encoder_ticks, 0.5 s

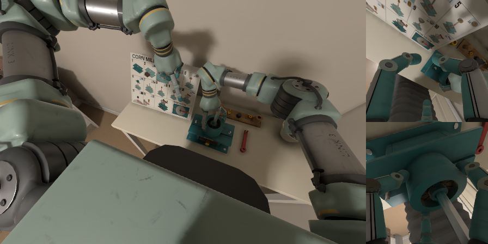R joints 83 -3 -101 71 -125 120 -15, 449 18 113, -24 -28 -93, -62 -69 37, 91, tips 0 -41 146, 55 27 148, -52 26 147. L joints 115 50 -105 125 -122 95 24, 471 221 300, 32 0 -95, 88 -38 29, 78, tips 0 19 146, 17 -10 147, -90 -52 134. Torso joints 478. Base. Camera 91 26 639, 49 20 -85, 37 -93 0
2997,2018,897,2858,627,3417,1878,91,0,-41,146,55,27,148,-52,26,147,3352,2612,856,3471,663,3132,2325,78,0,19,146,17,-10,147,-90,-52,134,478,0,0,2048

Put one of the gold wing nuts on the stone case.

2996,2017,897,2857,628,3416,1877,121,0,-49,147,67,37,147,-68,37,146,3352,2609,857,3470,663,3133,2326,79,0,19,146,17,-10,147,-90,-52,134,478,0,0,2048
